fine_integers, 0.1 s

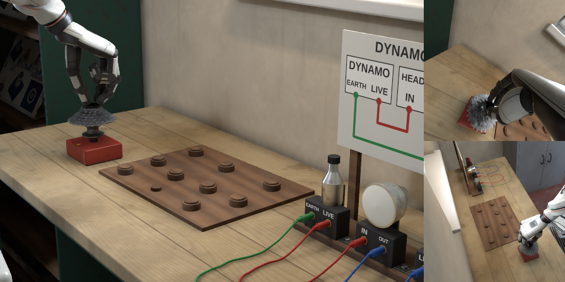R 471 299 154, -2 1 -100, 100 9 -1, 11, tips 21 51 177, 34 83 178, 9 83 178, -14 57 94, -31 55 85. Camera 16 -1311 581, 41 86 -31, 90 -44 -1
47069,29898,15429,-21007,-23091,24,1104,2091,5061,17687,3371,8312,17826,879,8278,17817,-1432,5710,9414,-3064,5546,8494

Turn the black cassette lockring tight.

46932,29714,14418,-24844,-19027,125,1215,2143,5012,17719,3375,8397,17840,882,8348,17773,-1439,5715,9421,-3032,5548,8497
